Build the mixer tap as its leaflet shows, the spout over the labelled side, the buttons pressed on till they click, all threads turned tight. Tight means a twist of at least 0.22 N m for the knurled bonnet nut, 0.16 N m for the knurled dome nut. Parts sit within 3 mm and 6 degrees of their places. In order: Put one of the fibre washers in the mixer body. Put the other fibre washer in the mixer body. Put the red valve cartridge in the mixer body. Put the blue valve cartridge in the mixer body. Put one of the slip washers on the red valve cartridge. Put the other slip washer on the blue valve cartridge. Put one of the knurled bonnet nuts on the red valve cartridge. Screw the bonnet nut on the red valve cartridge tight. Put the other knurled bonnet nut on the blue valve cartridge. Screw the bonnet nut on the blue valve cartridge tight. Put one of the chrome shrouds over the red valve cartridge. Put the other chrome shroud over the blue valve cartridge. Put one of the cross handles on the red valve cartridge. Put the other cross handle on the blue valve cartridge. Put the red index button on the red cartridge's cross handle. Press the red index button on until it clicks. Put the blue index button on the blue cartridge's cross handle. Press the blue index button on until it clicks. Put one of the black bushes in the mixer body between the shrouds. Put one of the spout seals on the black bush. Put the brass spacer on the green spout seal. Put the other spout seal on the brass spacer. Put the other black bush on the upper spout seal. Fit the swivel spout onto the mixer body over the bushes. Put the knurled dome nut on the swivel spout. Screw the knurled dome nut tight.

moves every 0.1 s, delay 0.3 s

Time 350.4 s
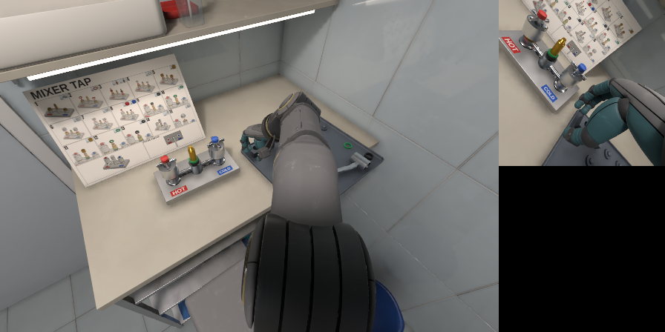C549 R507613356499600501435499576035t513516604i520564605m505564605e508547265 E466550

R538540492
R525537495
R514530497500501499500
R506522499
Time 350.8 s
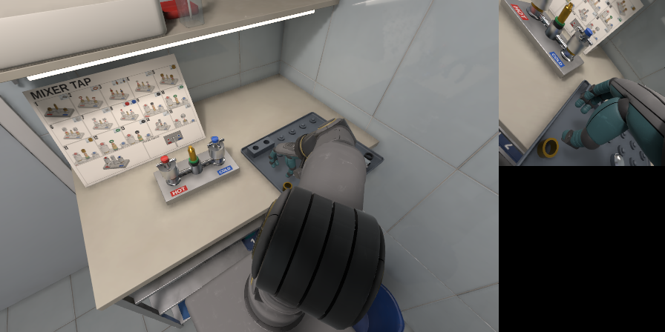C549 R524625352499600500437499578038t513514604i520565605m505565606e512545271 E466550

R502513500
hold
hold
hold
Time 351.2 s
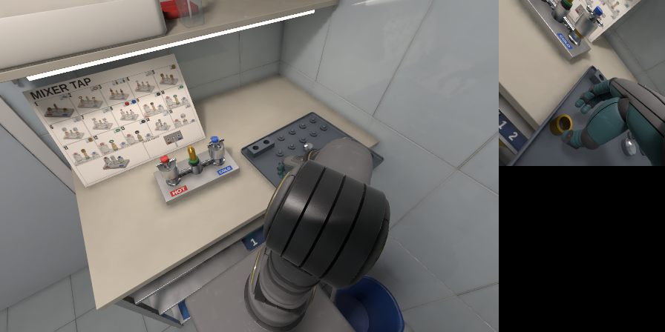C549 R528634351500600500438500578038t513514604i520565605m505565606e514545276 E466550

hold
hold
hold
R499500502
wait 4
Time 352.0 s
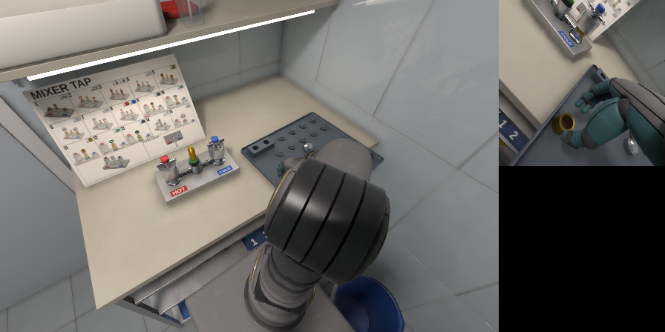C549 R528634352500600500438500578038t513514604i520565605m505565606e514545276 E466550

R499502500
R499506500
R499511500
R499515500
R500515500
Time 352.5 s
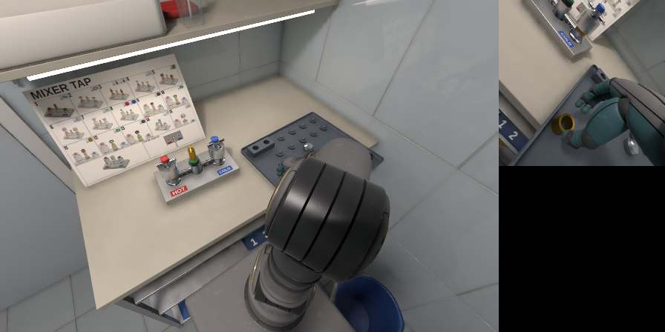C549 R527635352500600500438500578038t513514604i520565605m505565606e514545277 E466550

R500513500
R500509500
hold
hold
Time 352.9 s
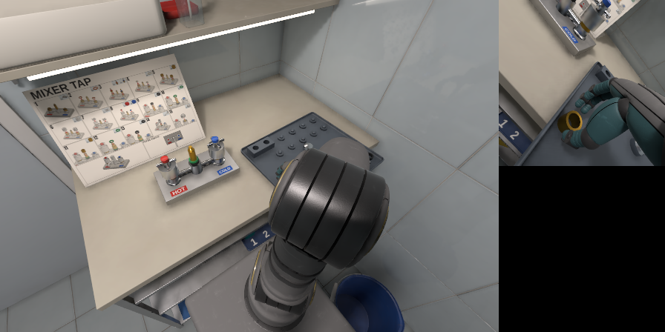C549 R527640351500600500438500578038t513514604i520565605m505565606e515545280 E466550

R500500501
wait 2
Rt500505500i500496500m500494499
hold
Ri500496500
Rt500504500i500496500m500495500
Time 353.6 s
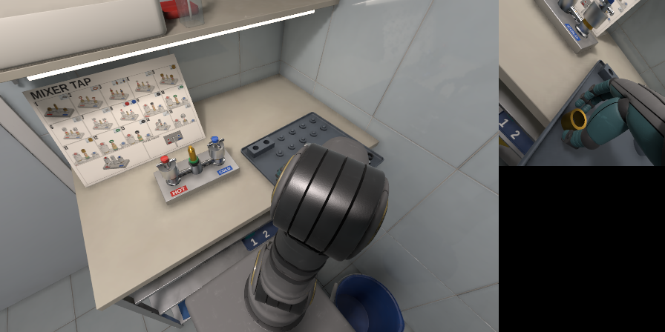C549 R527641351500600500438500578038t513515604i520565605m505565606e516545281 E466550

Rt500503500i500496500
Rt500503500i500496500m500496500
Rt500499500i500496500m500501500
Ri500496500m500501500
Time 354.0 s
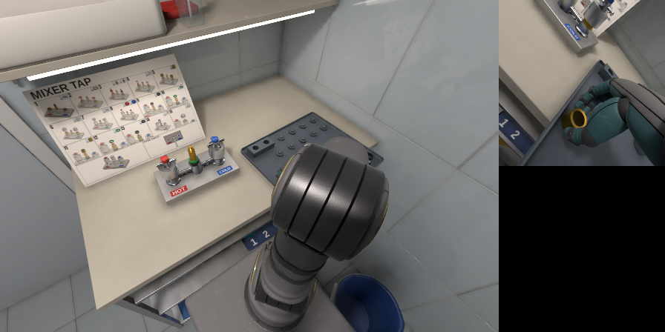C549 R527641351500600500438500578027t513520604i520560605m505558605e516545281 E466550

Rt500501500i500501500m500499500
Rt500506499i500500499m500497499
Rt500508499m500496499
Rt500505499i500499500m500497499
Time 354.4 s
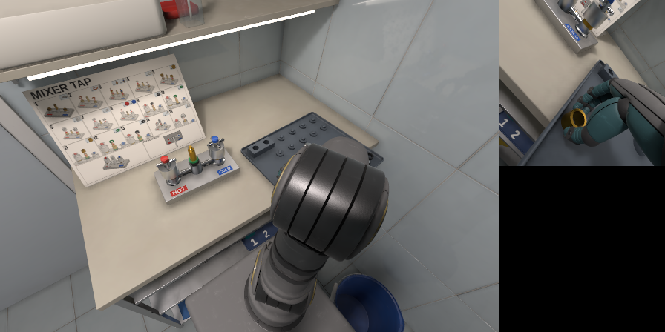C549 R527641351500600500438500578026t513519604i520556605m505558605e516545280 E466550

R500497501t500505499i500498500
R500491501t500505499i500497500m500496499
R497482501t500507499
R492472502
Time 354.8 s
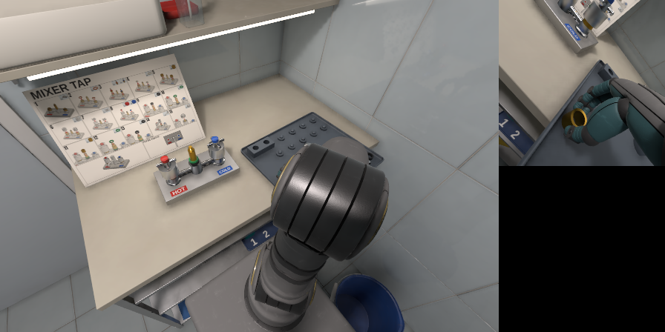C549 R527641351500600500438500578023t513521604i520557605m505557605e515545280 E466550

R482464504500499500500i499497500m500495499e487501476
R471458507e485503474
R459457510499498500500t500508498i499496499
R450459512t500509498m499494498
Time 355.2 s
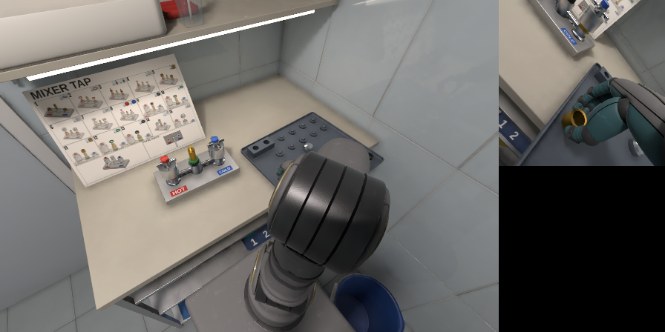C549 R526635352500600500438500578023t513521605i520556605m506557605e513545275 E466550

R444462513500498501500t501510498i500496499
R441465513500498501500t501511498
R438468514t501511497
R437470514500498500500
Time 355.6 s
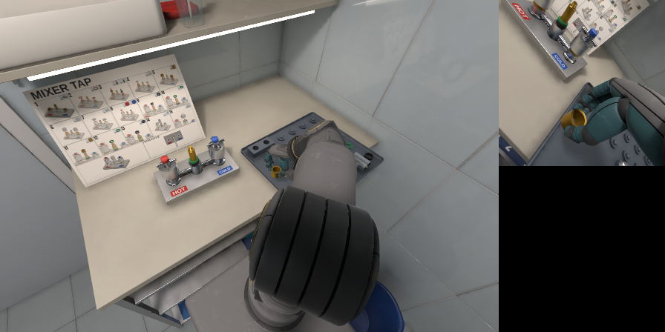C549 R513621355500600499436501577022t513521605i520556605m505556606e509546267 E466550

R436473515
R435476515500498501500
R435479515500498501500
R435482514500498501500
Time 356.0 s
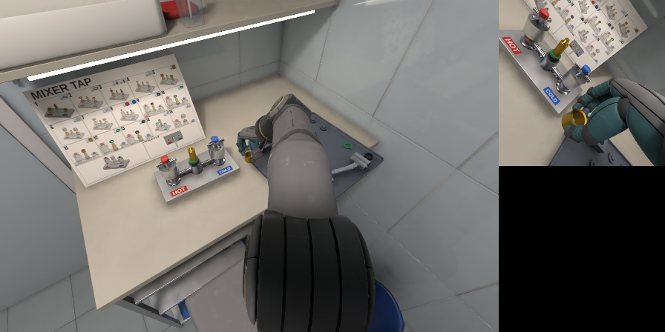C549 R493610359500600500435501576022t513522604i520556605m505556606e508546266 E466550

R440487514501498501500
R445492512501498501500
R456498510
R466505508
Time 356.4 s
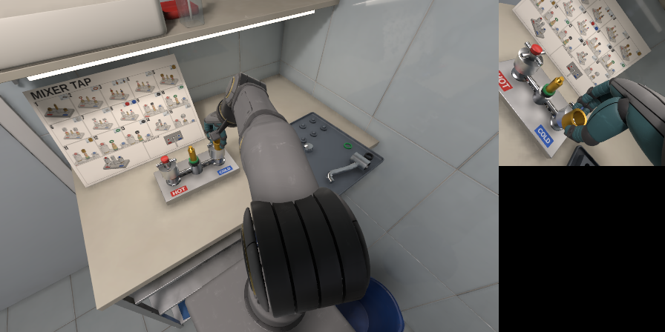C549 R471603364500600499433501574022t513522604i520556605m505556606e508545273 E466550

R478510506500499501500
R488513503
R496511502
hold
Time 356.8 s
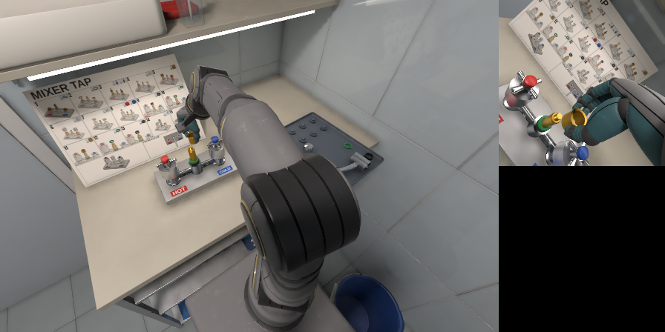C549 R457603367500600500432500573022t513522604i520556605m505556606e508545280 E466550

Rt500510498i499495499
hold
hold
R500500500t500508498i499496499
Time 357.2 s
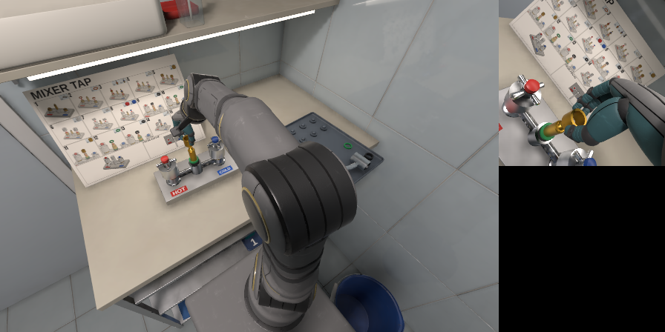C549 R455606368499600500431500573022t513522604i520556605m505556606e509545282 E466550

Rt499507498i500497499m501495498
R500501500
R500504500500500501500
R501508499
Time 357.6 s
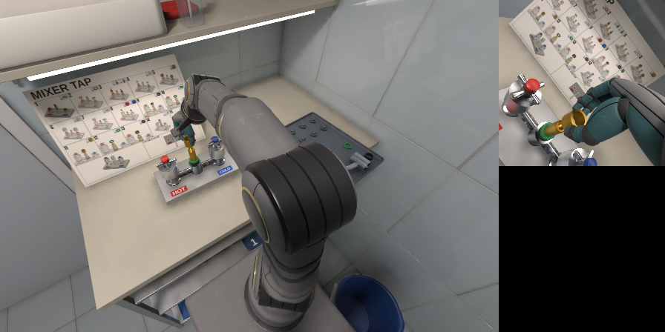C549 R455607368499600500432500573022t513521604i520556605m505556605e509545282 E466550

R501512499
R501516500
R500518501t501508499m499496499
R500520501
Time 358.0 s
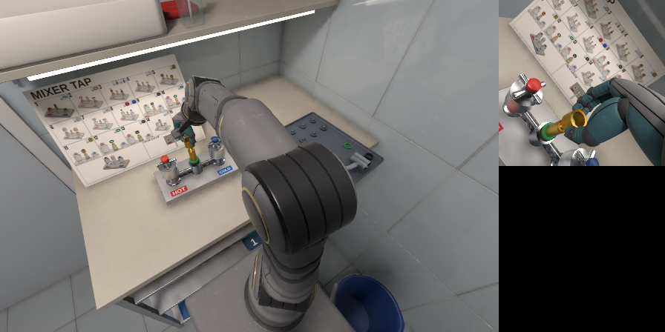C549 R455608367499600500432499573022t512521604i520555605m506556605e509545281 E466550

R500520501
R500520500
R500519500
R500517500
